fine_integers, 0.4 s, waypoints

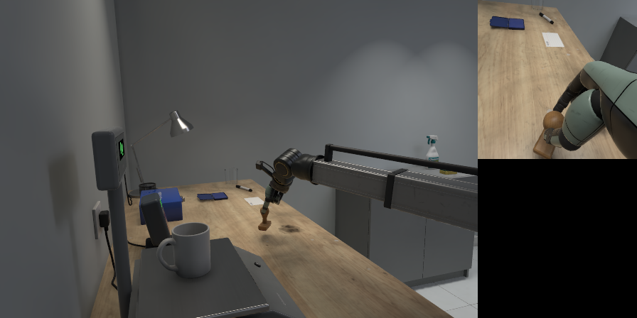R 869 377 104, 20 35 -92, 87 -49 0, 13, tips 15 27 124, 15 65 125, 7 45 63, -10 42 56. Camera -137 729 449, 96 -25 -16, -26 -97 -3
86936,37660,10406,-24979,-14559,-5208,1345,1508,2650,12404,1534,6536,12529,654,4456,6308,-981,4228,5618

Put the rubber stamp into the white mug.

83197,40590,22013,-22956,-15990,-5655,0,1630,4115,12023,1726,5161,12145,654,4458,6299,-979,4232,5609
